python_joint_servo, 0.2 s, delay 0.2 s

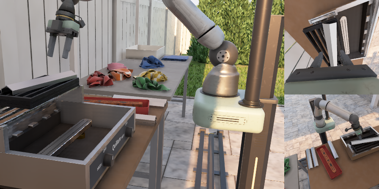R joints 3 41 39 72 -11 61 -48, 633 273 298, 8 33 -94, -97 23 -1, 58. Torso joints 574. Camera 111 1259 441, 20 -95 -26, -98 -21 3
arm.servo_j([0.059, 0.718, 0.685, 1.257, -0.184, 1.061, -0.830])
arm.gripper.move(0.058)
torso.move(0.574)

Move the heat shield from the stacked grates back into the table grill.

arm.servo_j([-0.088, 0.835, 0.638, 1.123, -0.231, 1.054, -0.760])
